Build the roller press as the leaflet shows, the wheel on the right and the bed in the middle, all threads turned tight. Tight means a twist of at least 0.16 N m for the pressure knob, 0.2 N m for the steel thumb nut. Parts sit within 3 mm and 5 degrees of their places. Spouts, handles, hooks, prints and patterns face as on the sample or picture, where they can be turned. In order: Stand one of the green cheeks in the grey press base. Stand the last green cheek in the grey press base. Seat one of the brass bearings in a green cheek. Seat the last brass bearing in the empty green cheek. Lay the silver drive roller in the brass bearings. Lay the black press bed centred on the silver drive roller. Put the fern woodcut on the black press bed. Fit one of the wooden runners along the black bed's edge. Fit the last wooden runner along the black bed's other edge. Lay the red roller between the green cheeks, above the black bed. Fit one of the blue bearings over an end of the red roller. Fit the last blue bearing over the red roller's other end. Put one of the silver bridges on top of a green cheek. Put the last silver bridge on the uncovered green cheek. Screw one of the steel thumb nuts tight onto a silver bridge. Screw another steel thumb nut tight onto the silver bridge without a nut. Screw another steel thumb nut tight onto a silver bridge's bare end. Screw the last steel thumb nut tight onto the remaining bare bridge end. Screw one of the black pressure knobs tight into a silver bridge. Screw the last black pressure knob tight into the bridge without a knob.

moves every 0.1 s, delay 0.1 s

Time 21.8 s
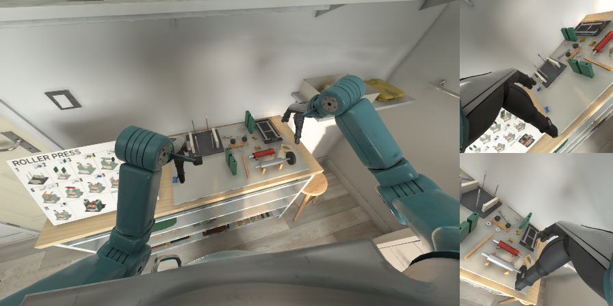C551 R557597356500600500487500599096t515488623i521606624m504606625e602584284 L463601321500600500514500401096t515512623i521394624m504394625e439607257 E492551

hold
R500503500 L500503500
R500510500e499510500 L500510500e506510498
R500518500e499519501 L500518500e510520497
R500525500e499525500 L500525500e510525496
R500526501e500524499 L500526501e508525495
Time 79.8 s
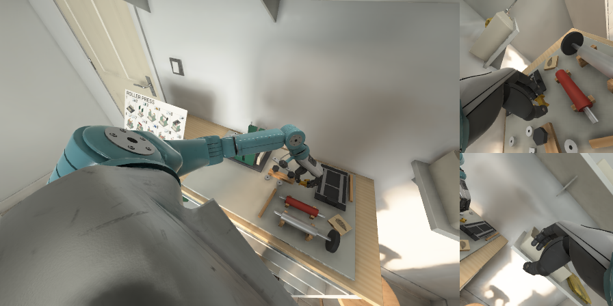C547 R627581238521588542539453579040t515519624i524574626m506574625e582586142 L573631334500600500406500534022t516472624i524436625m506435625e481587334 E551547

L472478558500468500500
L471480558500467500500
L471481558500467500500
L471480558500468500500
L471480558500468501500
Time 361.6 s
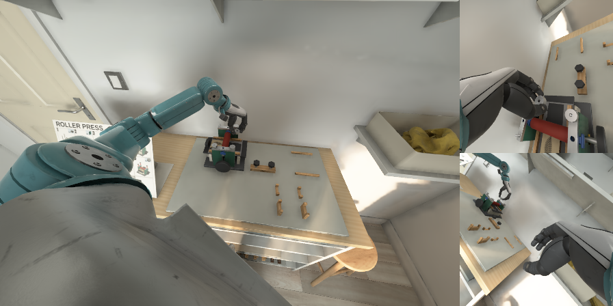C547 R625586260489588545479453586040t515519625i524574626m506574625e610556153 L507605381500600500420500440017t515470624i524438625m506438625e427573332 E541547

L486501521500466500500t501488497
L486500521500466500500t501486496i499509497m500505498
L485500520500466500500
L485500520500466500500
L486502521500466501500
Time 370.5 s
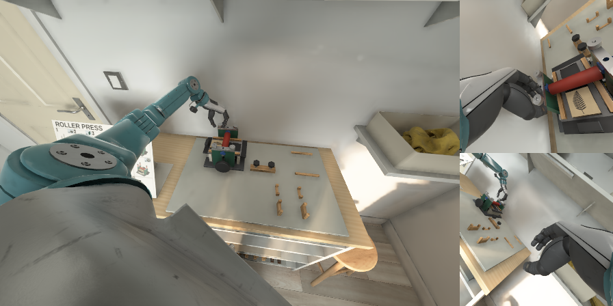C547 R625586260489588545479453586040t515519625i524574626m506574625e610556153 L488617403499600501403500474025t515472624i524433626m506430626e433571335 E541547

L515500515i500501500m500504499
L502500529500499500500m500501500
L490500529t499499500
L481500517t492494499
L481501497500500500500t496495499
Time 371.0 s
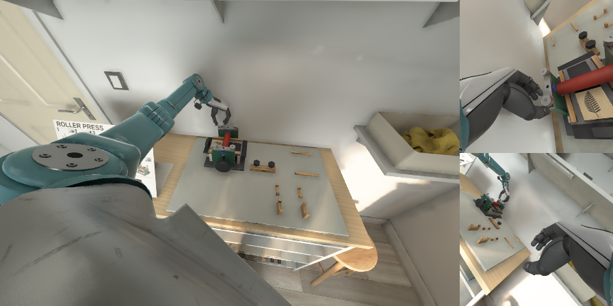C547 R625585260489588545479453586040t515519625i524574626m506574625e610556153 L489617412500600500404500473026t517475625i524434625m506434625e445567340 E541547

L489500478500499500500t499499500
L503499468
L515501472
L520502488499500500500i499507498
L515501513i500502500m500506498
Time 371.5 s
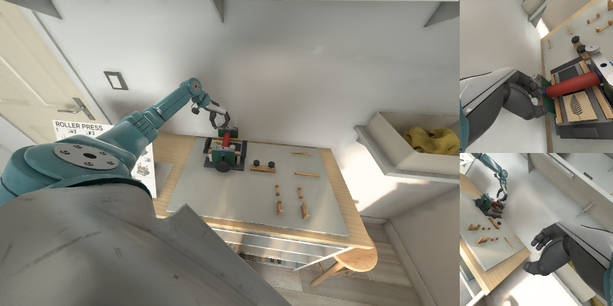C547 R625585260489588545479453586040t515519625i524574626m506574625e610556153 L489617403500600501404500472025t515473625i524433626m506432626e433571335 E541547

L504500529500499500500i500499500m500501499
L490500529
L481500519t493494498i500499500
L481501497500500500500t496493498
L488499478t500498499
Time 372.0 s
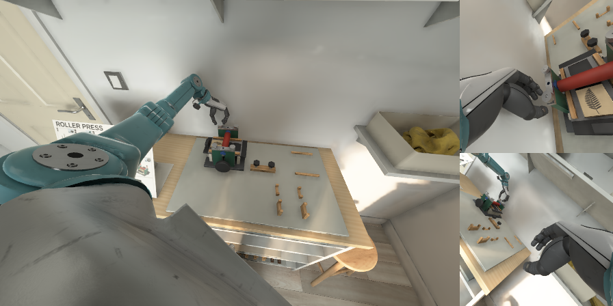C547 R625586260489588545479453586040t515519625i524574626m506574625e610556153 L486617412500600500404500471024t515473624i524433625m506434625e445566340 E541547

L504499469500499500500t501500500e462512484
L516501472i500508499
L520502489i499508498
L515500512500499500500i500502499m500505499
L503500529m500501500
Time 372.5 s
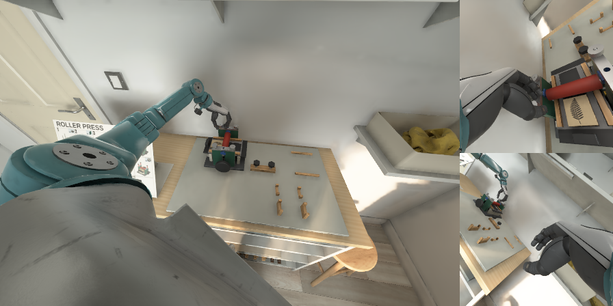C547 R625585260489588545479453586040t515519625i524574626m506574625e610556154 L491617404500600501405500470023t515472624i524435625m506433625e434571336 E541547

L489501530
L480500517t492495499
L481500498t495494499
L490500478500499500500t499498500i500499501
L504499468t501500500
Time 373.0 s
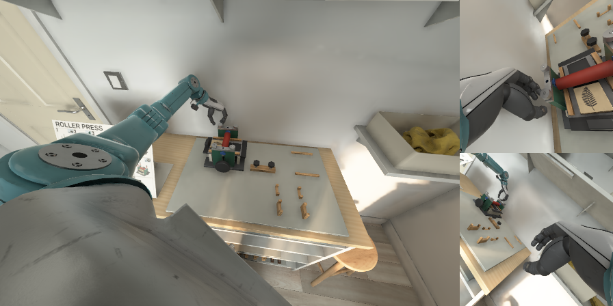C547 R625586260489588545479453586040t515519625i524574626m506574625e610556153 L485617410500600501405500468025t514472624i524431626m506434625e441568338 E541547

L518501472i500507499
L523502486i499510498
L515500510500500500500i500504499m501506498
L503500528500499500500i500500501m500501500
L488501529i500498500
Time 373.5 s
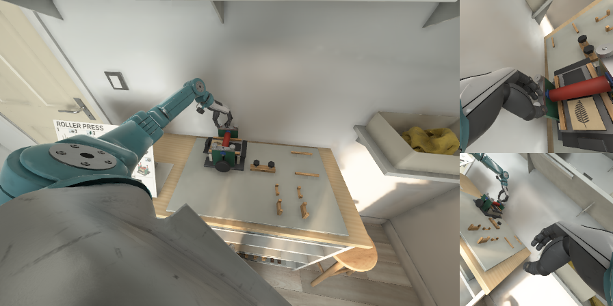C547 R625586260489588545479453586040t515519625i524574626m506574625e610556154 L491617407500600500406500467025t519475624i524435625m506434625e437571337 E541547

L479500519i500499500
L480500498501499500500t491492499
L490500478t497497500
L506499469t499499500
L517501471498501500500
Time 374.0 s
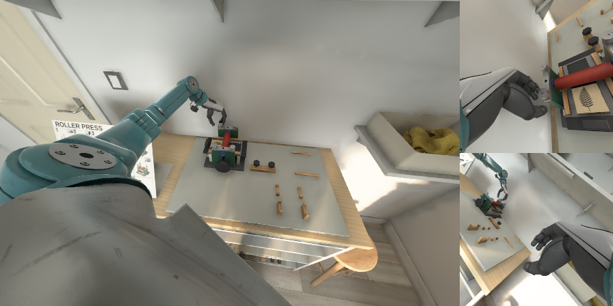C547 R625586260489589545479453586040t515519625i524574626m506574625e610556152 L485617407500600502406500465028t514472624i523425627m506433625e435570336 E541547

L510501494t501501500i500509498
L501500514i500502500m501506498
L498500515
Lm500503499
L500500500m499500500
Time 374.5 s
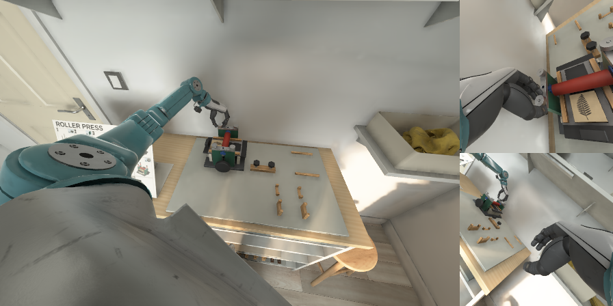C547 R625586260489588545479453586040t515519625i524574626m506574625e610556153 L488617407500600500406500465023t515473624i524434626m507434625e437571336 E541547

Lm500499500
Lt500501500i500499500m500498501
L501500500500496500500t500502500i500498500m500497500
L500500500500490500500m500498500
L500500499500477500500e484509490
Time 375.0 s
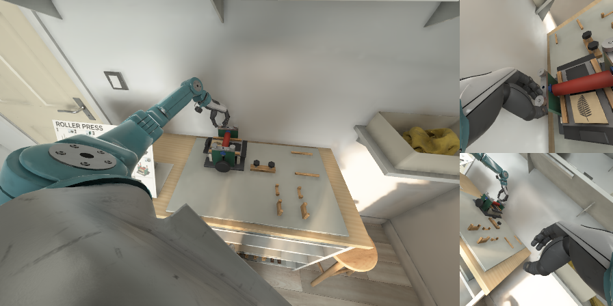C547 R625586260489588545479453586040t515519625i524574626m506574625e610556153 L488617407499600500408500462026t515474624i524433626m506432625e436571336 E541547

L500500499500462500500e484517485
L500500500500453500500
L500500501500450499500
L500500501501450499500
L500500500501449500500
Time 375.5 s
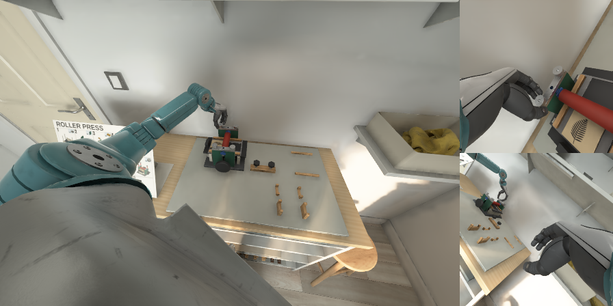C547 R625586260489588545479453586040t515519625i524574626m506574625e610556153 L488617407499600500457500410028t515475624i524432626m506432625e431577331 E541547

L500500500500448500500
L501500501500447500500
L501500501500447500500
L500500500500448500500
L500500499500448500500
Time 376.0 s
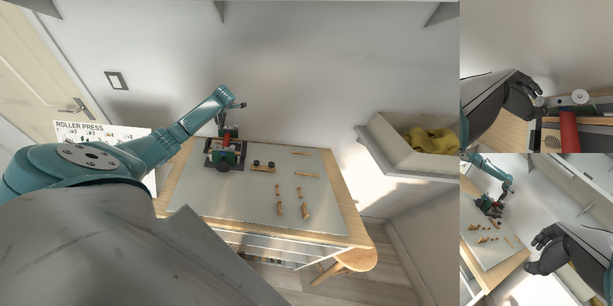C547 R625586260489588545479453586040t515519625i524574626m506574625e610556153 L488617408501600500548500412028t515475624i524432626m506432625e448583332 E541547

L501500499500448501500
L501500499499459501500
L501500499499480501500
L500500499
hold
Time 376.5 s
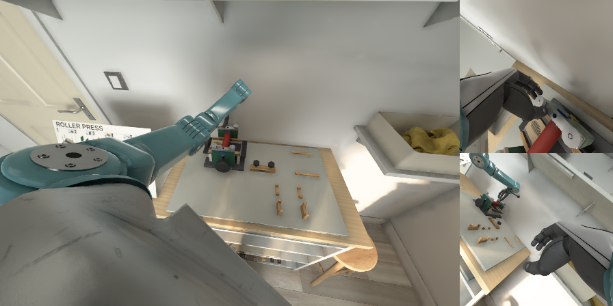C547 R625586260489588545479453586040t515519625i524574626m506574625e610556153 L488617407500600501591501459028t515475624i524432626m506432625e471575335 E541547

L500500500500500500500
hold
Lt500497500i500504500m500502500
L500500500500501500500t500495500i500506500m500505500
L500500500500502500500t500495500i500506500
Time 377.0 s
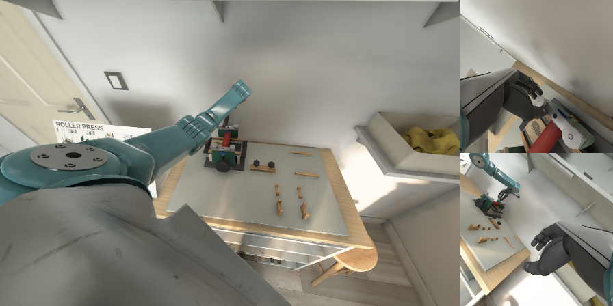C547 R625586260489588545479453586040t515519625i524574626m506574625e610556153 L488617407500600501591501459023t515473624i524435626m506434625e472575335 E541547

L500500500500504500500t500495500i500505500m500505500
L499500500500507500500t500499500i500502500m500500499
L499500500500511500500t501486495i498508497m500506497
L500501500500516500500t503473489i497514494m499512494
L499500500500525500500t503467485i497516493m499514494
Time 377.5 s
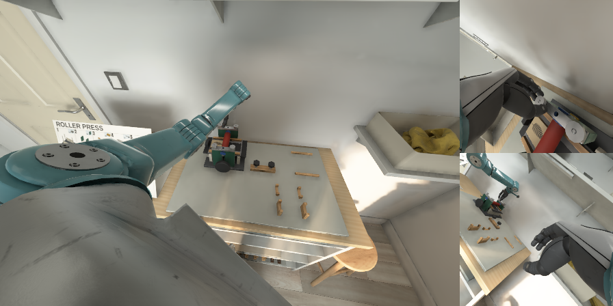C547 R625586260489588545479453586040t515519625i524574626m506574625e610556153 L488617407500600501585501447016t516470624i524439625m506438624e468577335 E541547

L499500500500534500500t503466485i497517493m499514494
L499499500500536500500t501466484i497518493m500514494e460510495
L499499500500535500500t498467484
L500500501500534500500t495469486i498518493m500510496
L500499501500532500500t492472487i498517493m500508496
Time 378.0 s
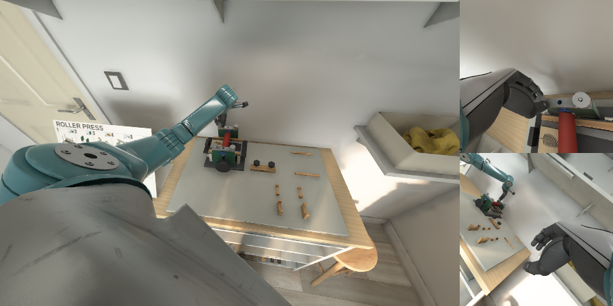C547 R625586260489588545479453586040t515519625i524574626m506574625e610556153 L488617407499600501542501409013t524468623i523438625m506441623e451583332 E541547

L500499500500525500500t490474489i498516494m500506497
L500499500500517500500t488476491i498515495m500505498
L500499500500512500500t487478491i499515495m500504498
L499499500499511500500t486480492i499513495m500506498
L498500500499511500500t486482492i498510496
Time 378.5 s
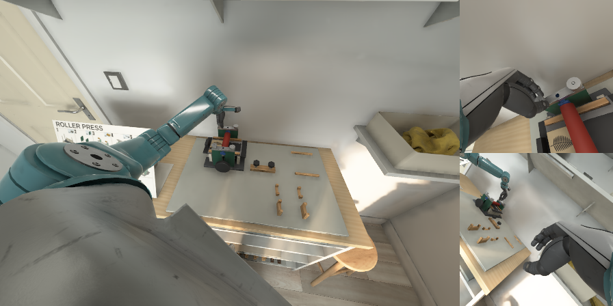C547 R625586260489588545479453586040t515519625i524574626m506574625e610556153 L488617407499600501507501400012t524466623i524440625m505439624e440583330 E541547

L500500500500500500500t485483493
Li498509497m501507497
hold
hold
hold
Lt489483493i498508497m500507497
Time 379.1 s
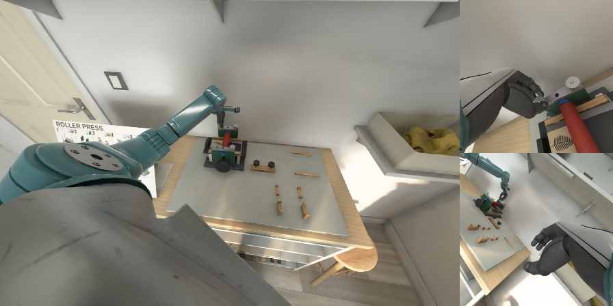C547 R625586260489588545479453586040t515519625i524574626m506574625e610556153 L489617407499600501506501400013t522467623i524440625m506439624e440583330 E541547

L499500500500499500500t494492498i499504499m500503499
L499500500500498500500t500501500i501500500m501500500
L499499500500500500500i500499500m500499500
L499499500500503500500t499501500i500498500m500498500
L499498500t498502500i499498500m500498500
L499496500t498503500i500497500m500497500
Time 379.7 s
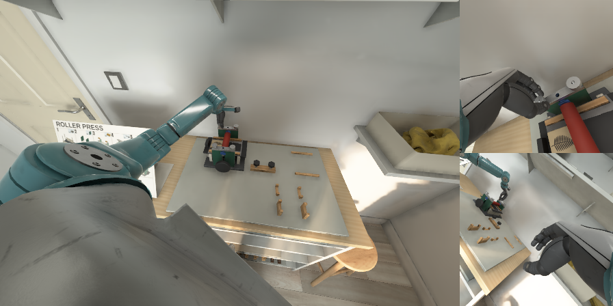C547 R625586260489588545479453586040t515519625i524574626m506574625e610556153 L489617407499600501506501400017t524469624i525438625m505437624e440583330 E541547

L500494500t498503500i500496500m500496500
L500492500t499503500m500498500
L501489500t498501500i500497500
L501487500t496501500m501499500
L500488500t495501501i499499500m501499501
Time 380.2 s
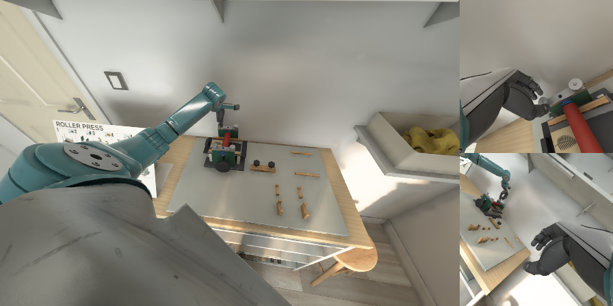C547 R625586260489588545479453586040t515519625i524574626m506574625e610556153 L488614407499600501505501400025t522473624i525433625m505433624e440582331 E541547

L499491500t496501501
Lt497501500
hold
hold
hold
hold
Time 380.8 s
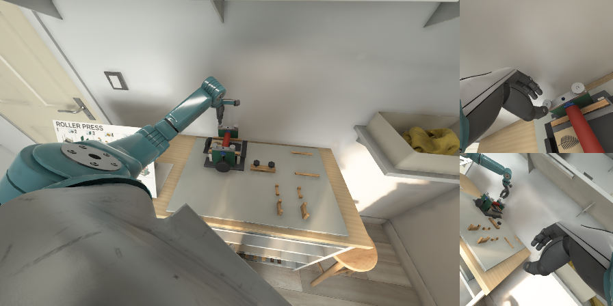C547 R625586260489588545479453586040t515519625i524574626m506574625e610556153 L488610407499600501505501400027t516475624i524432625m506432625e440580332 E541547

L504493496500502500500t499506500i500494500m500494500
L509488491500504500500t499507500i500493500m500492500
L517493483500508500500i500494500m500494500
L527502474499513500500
L535510465499517500500
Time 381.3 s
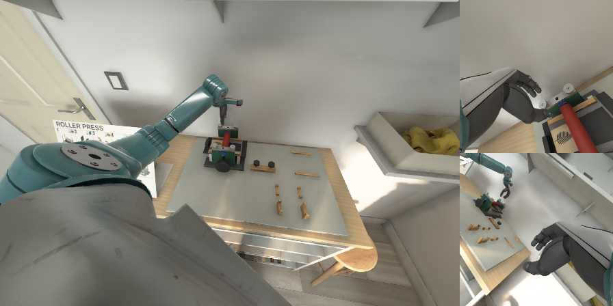C547 R625586260489588545479453586040t515519625i524574626m506574625e610556153 L494607402499600501497501400041t515481624i524425625m506425625e440581332 E541547

L540514460499519500500
L542516458499520500500
L542515458500520499500
L542516457500520499500e508510494
L542516458499520500500
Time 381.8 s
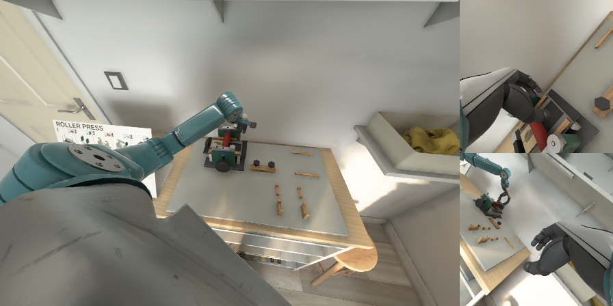C547 R625586260489588545479453586040t515519625i524574626m506574625e610556153 L515614381500600501462501407041t515481624i524425625m506425625e442587327 E541547

L538519463499519500500
L532524469499516499500
L520529479500510500500
L510530489500505500500
L504524496
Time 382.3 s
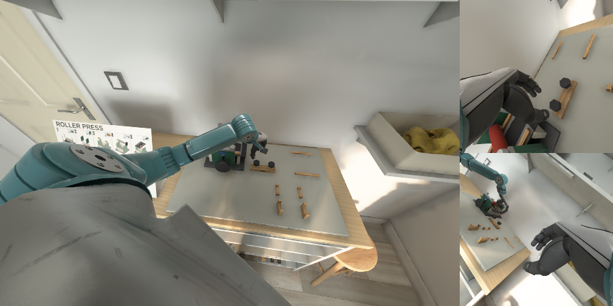C547 R625586260489588545479453586040t515519625i524574626m506574625e610556153 L531627365499600500439500421041t515481624i524425625m506425625e448593324 E541547

L501517499
L500509500
hold
hold
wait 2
L501509501
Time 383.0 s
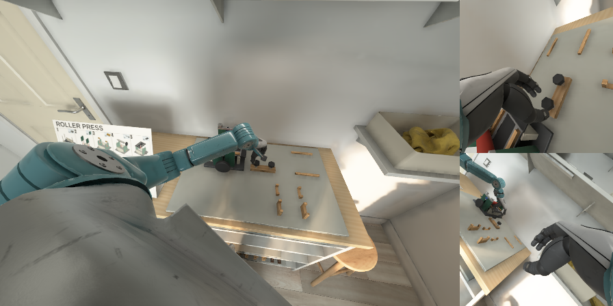C547 R625586260489588545479453586040t515519625i524574626m506574625e610556153 L531633364500600500438500421041t515481624i524425625m506425625e448595321 E541547

L503517502
L502520501
L501516501
L500510500
hold
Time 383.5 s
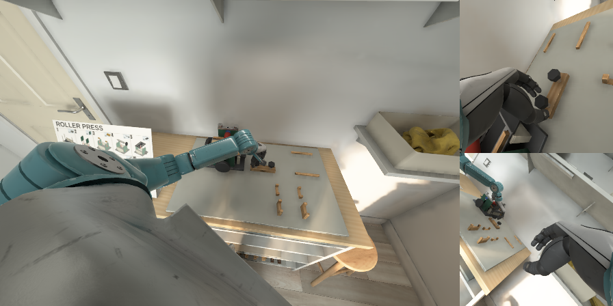C547 R625586260489588545479453586040t515519625i524574626m506574625e610556153 L532640365500600500438500421041t515481624i524425625m506425625e449597320 E541547

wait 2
Lt500495500i500505500m500505500
hold
Lt500495500i500505500m500505500
Lt500496500i500505500m500505500
Li500505500m500505500
